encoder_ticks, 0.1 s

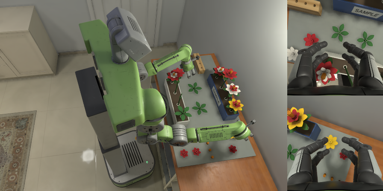R joints 20 -3 60 49 44 -87 85, 664 -329 205, 61 11 -79, 17 -99 0, 34, tips 18 -25 146, 18 25 146, -18 25 146, -18 -25 146. L joints -2 -23 84 50 36 -111 125, 566 181 216, 34 -1 -94, -4 -100 -1, 40, tips 18 28 147, 18 -28 147, -18 -28 147, -18 28 147. Torso joints 834. Base. Camera -88 -522 1314, 21 49 -85, 93 -37 2
2275,2017,2732,2606,2551,1060,3020,34,18,-25,146,18,25,146,-18,25,146,-18,-25,146,2031,1789,3004,2613,2456,790,3472,40,18,28,147,18,-28,147,-18,-28,147,-18,28,147,834,0,0,2048

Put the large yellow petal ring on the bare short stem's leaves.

2273,2015,2735,2609,2549,1060,3022,34,18,-25,146,18,25,146,-18,25,146,-18,-25,146,2034,1789,3004,2614,2458,790,3469,39,18,28,147,18,-28,147,-18,-28,147,-18,28,146,834,0,-16,2063
